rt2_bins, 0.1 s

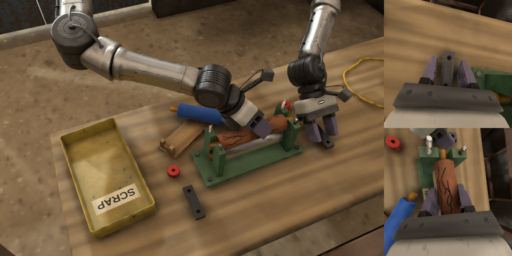R 666 31 101, 33 62 -71, 91 0 42, 40. L 710 211 35, 75 0 -66, 0 -100 0, 44. Base. Camera 1078 -319 738, -58 24 -78, 38 93 0

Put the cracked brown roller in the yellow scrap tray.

0 128 129 138 128 128 128 253 128 128 128 128 128 128 137 128 128 128
